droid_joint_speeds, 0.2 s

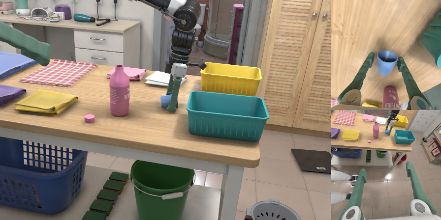R joints 124 44 -72 143 -54 -2 -85, 403 -20 1161, 17 75 -64, 95 4 30, 124. L joints 120 55 -121 55 -72 20 -70, 530 659 840, -13 -4 -99, 33 -94 -1, 74. Torso joints 440. Camera 733 -414 1302, -18 89 -41, 97 22 5

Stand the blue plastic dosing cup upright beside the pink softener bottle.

[0.00, 0.00, 0.00, 0.00, 0.00, 0.00, 0.00, 0.00, 0.00, 0.00, 0.00, 0.00, 0.00, 0.00, 0.00, 0.64, 0.000]
